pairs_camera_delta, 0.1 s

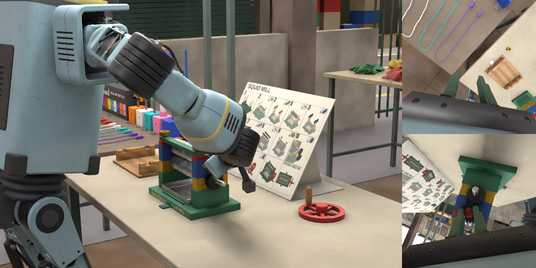R 44 74 1454, -20 23 95, -74 60 -30, 20. L -371 -247 2080, 2 97 22, 86 10 -51, 38. Base. Camera 544, -2 -97 -23

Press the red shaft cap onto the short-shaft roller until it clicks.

R: position x=+0 y=+0 z=+0 rotation rx=+0.2 ry=-0.5 rz=+0.1 grip=-19 | L: position x=-1 y=+0 z=+2 rotation rx=-0.1 ry=+0.0 rz=-0.1 | base forward=+0 left=+0 turn_left=+0.0
